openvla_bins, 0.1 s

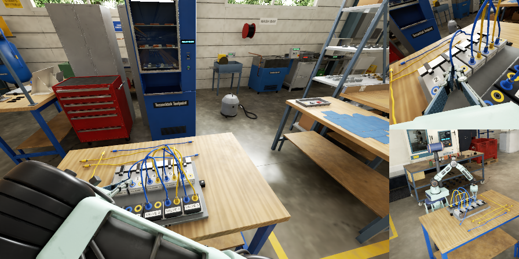R -303 235 660, 32 -5 95, 94 13 -31, 5. Base. Head -12 33. Camera 670, 0 -83 -55

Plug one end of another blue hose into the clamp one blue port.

128 129 129 128 128 128 0 128 128 128 128 128
